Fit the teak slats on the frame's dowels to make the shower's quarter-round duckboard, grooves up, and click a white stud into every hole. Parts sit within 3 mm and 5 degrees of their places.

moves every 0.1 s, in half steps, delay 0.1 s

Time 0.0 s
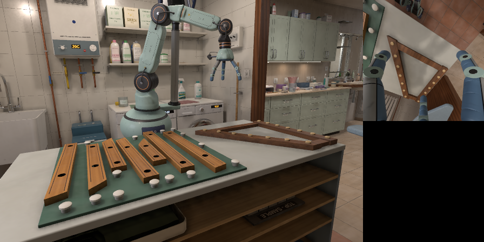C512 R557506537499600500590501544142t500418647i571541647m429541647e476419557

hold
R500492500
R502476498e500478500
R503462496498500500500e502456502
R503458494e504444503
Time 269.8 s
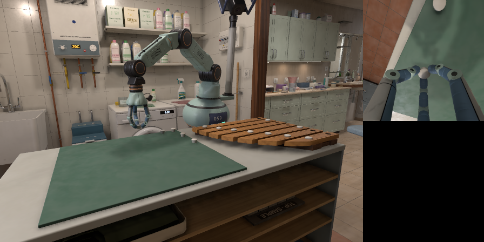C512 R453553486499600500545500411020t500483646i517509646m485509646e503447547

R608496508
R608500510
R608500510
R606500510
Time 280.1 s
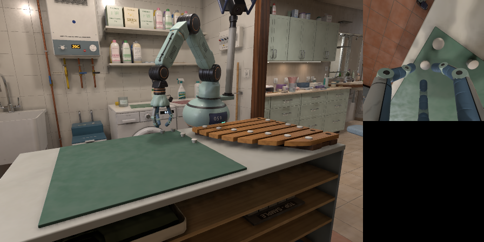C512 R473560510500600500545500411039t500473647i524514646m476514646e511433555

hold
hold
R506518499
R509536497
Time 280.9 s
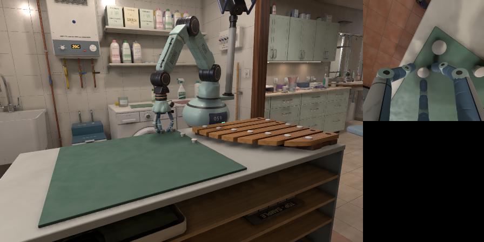C512 R474567510499600500545501411039t500473647i524514646m476514646e510436552

hold
hold
Rt500505500i496498500m504498500
hold
Rt500505500i496498500m504498500
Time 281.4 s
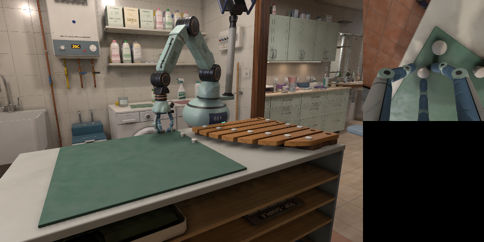C512 R474567509499600500545500411035t500475647i523513646m478513646e510437552

Rt500505500i496498500m504498500
Rt500505500i496498500m504498500
Rt500505500i496498500m504498500
Rt500505500i496498500m504497500
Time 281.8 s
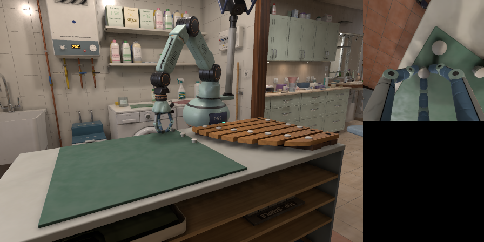C512 R474567509499600500545500411024t500481647i518510647m483510647e510437552

Rt500503499i497498499m503498499
Rt500508496i490494495m510494495
Rt500514493i483490490m517490490
Rt500515492i481489489m519489489
hold
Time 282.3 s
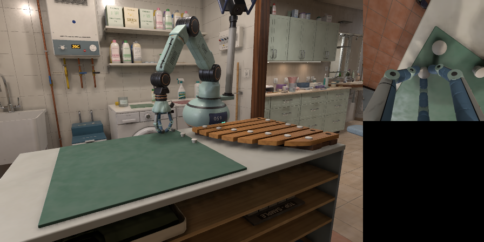C512 R474567509499600500545500411020t500483646i517509646m484510646e510437552

hold
R502476500
R506450501t500513493m518489489
R522432504
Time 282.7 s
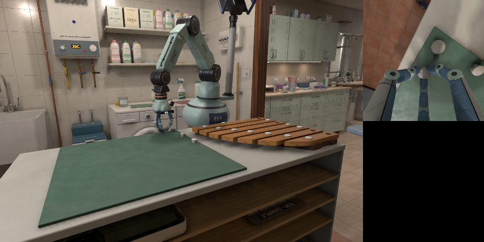C512 R474564509499600500545500411020t500484646i516509646m484510646e510436552

R545430508500502500500
R573450510500504498500
R595476514500504498500
R605492514500504500500
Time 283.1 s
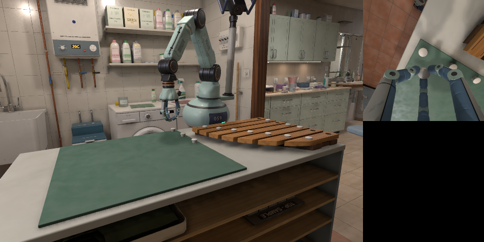C512 R486552511499600500543500410020t500483646i516509646m484509646e519426559

R611500517500506500500
R608502518500506498500
R608502518500504498500
R607502518500504498500
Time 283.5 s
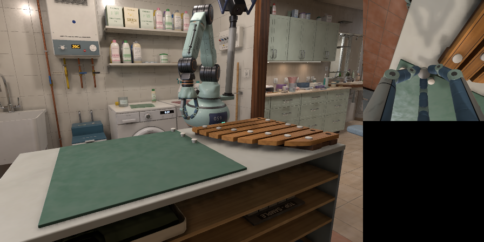C512 R509551515499600500540500408020t500483646i516509646m484509646e531419562

R610500521
R608500522500502498500
R607502524500502498500
R607502526
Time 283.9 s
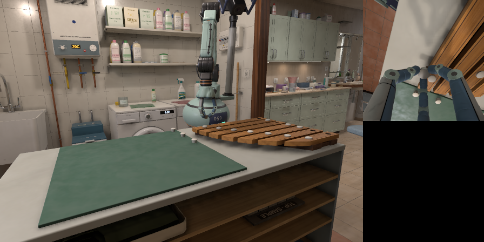C512 R536552520499600500537500407020t500483646i516509646m484509646e545415567

R609500526
R607500528
R606500530500498498500
R606500530
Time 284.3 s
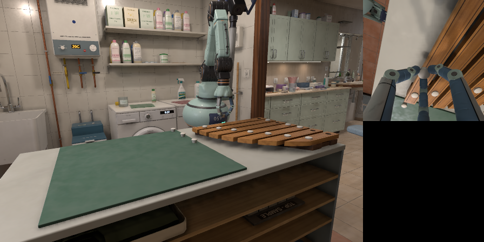C512 R558552527498600500538500407020t500483646i516509646m484509646e555413571

R608502532500496498500
R604502534
R604500536503496496500
R603500538503494496500
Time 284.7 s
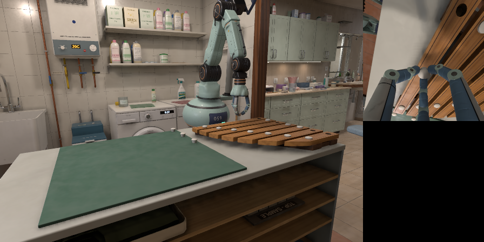C512 R581552534499600500540500408020t500483646i516509646m484509646e565413574

R603502538500494498500
R603504538500494498500
R600506535500494498500
R575514527
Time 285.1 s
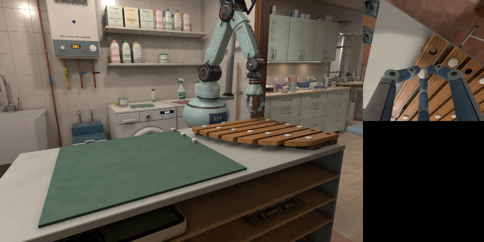C512 R603552542499600499544500410020t500483646i516509646m484509646e575415577

R548522516502498498500
R523516506
R508506501
Rt500513494i482491490m519490489
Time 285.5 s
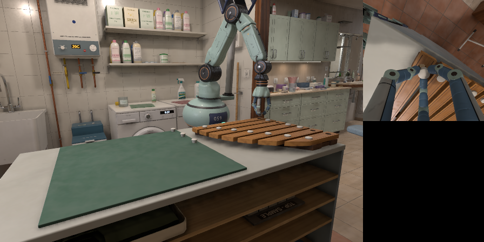C512 R610555544499600500545501411020t500483646i516509646m484509646e580417575

R500500500
hold
hold
hold
R494512501
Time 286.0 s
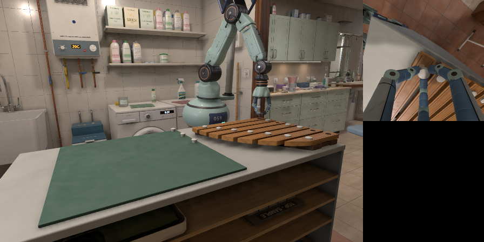C512 R610555545499600500545501411020t500483646i516509646m484510646e580417575

R490524500
R492524499
R496516499
R498508500
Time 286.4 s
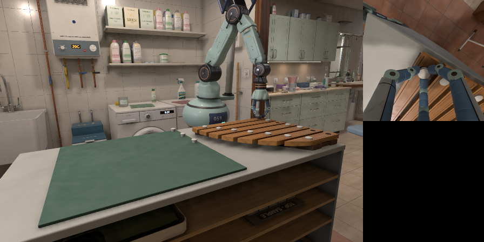C512 R608560545499600500545501411020t500483646i516509646m484510646e581419573

R500504500
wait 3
Rt500507497i490495495m510495495
Rt500499500i499500500m501500500
Rt500498500i502501500m498501500
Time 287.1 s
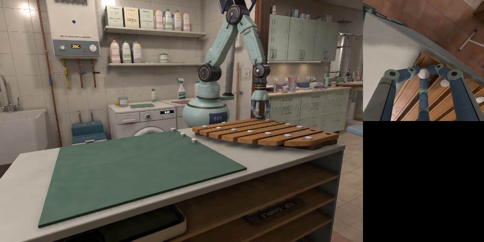C512 R608560545499600500545501411021t500483646i517510646m484510646e582419572

Rt500496500i503502500m497502500
Rt500496500i503502500m497502500
Rt500497500
Rm498501500
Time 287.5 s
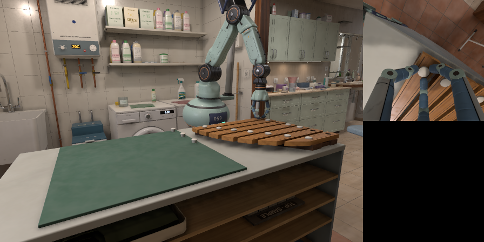C512 R608560545499600500545501411029t500478646i520512646m481512646e582419572

Ri502501500
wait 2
R500492500498500500500
R503476496
R508474489494500497500t500499500i499499500
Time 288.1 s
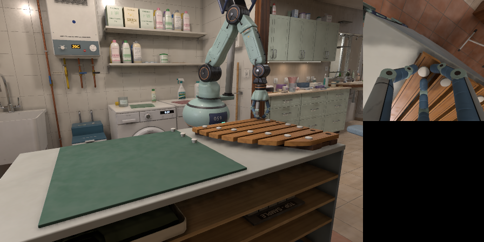C512 R608559544499600500545500411031t500478646i521512646m480512646e580418574

R515488474487500494500t500498500
R515506472487500494500i500500501
R509522483493500495500
R503532494m499500500
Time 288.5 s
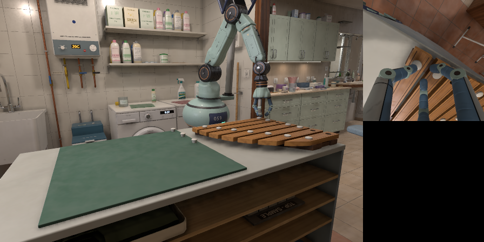C512 R611558540503600492545492411032t500476646i521512646m480512646e581418573

R500534498
R501538496498500500500t500496503
R504534490t500493506
Rt500490508
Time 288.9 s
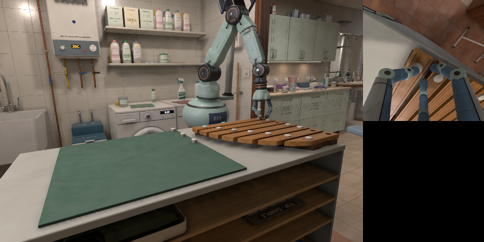C512 R610560541503600493545492411028t500483640i521512647m479512646e582419572

Rt500487510
Rt500485510
R506518487t500479510i502501499m497502500
R506498487t500477510
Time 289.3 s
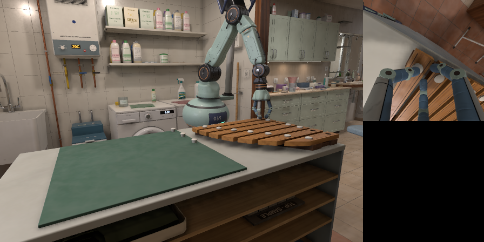C512 R610559541503600494545493411028t500483642i521512647m479512646e581419573

R488482486t500476509i502501500
R453474488t500480505
R421474489498500500500t500488502
R403484484500500500500t500508497
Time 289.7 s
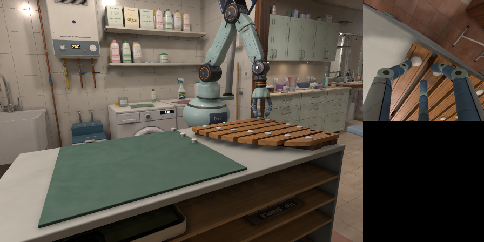C512 R607556538503600492545492411047t500460651i523513647m476514646e577416575

R396496480502500502500t500513496
R396500480t500513496
R396500480502500502500
R393500482
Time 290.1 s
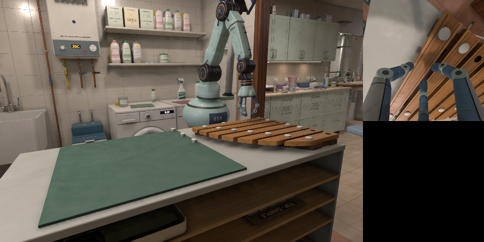C512 R583554534503600493545492411040t500471647i524514647m476514646e564413574

R393500482502500502500
R394500480503500505500
R396500480
R396500480
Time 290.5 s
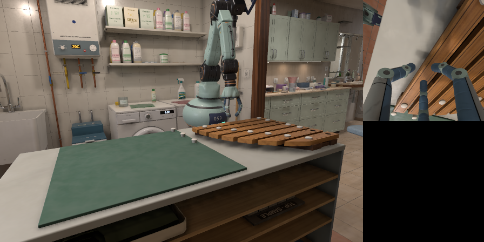C512 R563554531503600495545494411039t500472647i524514647m476514646e556413572

R393500482502500502500
R393500482504500503500
R396500480
R394500480501500504500
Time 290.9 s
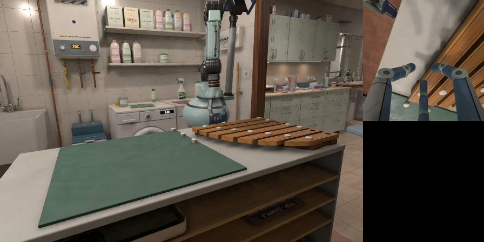C512 R537553527502600497545496411039t500472647i524513647m476514646e544414569

R394500480501500504500
R394498480503500505500
R393500482
R396502480
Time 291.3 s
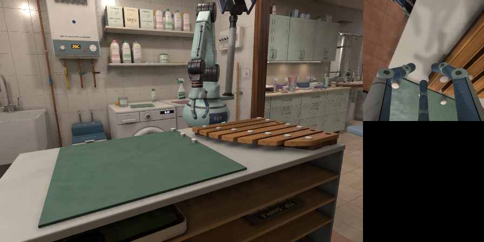C512 R515553522501600498545498411039t500472647i524513647m476514646e533417565

R398508481502500502500
R400518481
R415526486502500502500
R437528489
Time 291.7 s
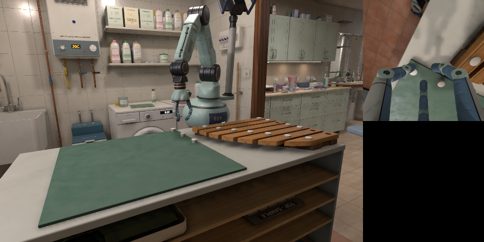C512 R495555519501600499545499411039t500472647i524513647m476514646e524422562

R463520494502500502500
hold
hold
R502500500
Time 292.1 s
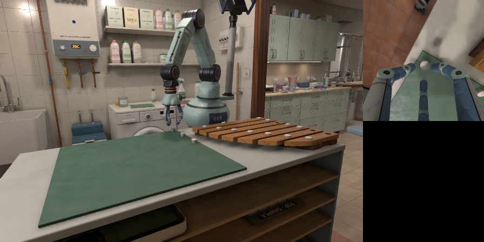C512 R486559517500600500545500411039t500472647i524513647m476514646e518426558

hold
hold
R504520499
R509538497
